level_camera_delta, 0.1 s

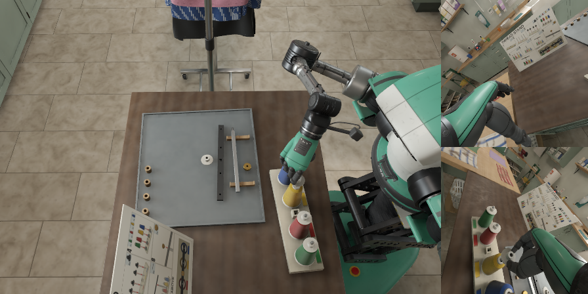R 204 935 497, 0 100 -3, -57 -2 -82, 9, tips 15 31 124, 15 65 126, 6 45 63, -10 42 56, -22 42 51. L 315 815 22, 0 100 0, 98 0 17, 96, tips 15 12 123, 21 -106 124, 4 -106 125, -13 -107 122, -28 -104 102. Base. Camera 1109, -1 84 54, 100 1 0

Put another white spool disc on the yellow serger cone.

R502505499500500500491t501510497i501490497m500500500r500500500l501500500 L500499500500500500500
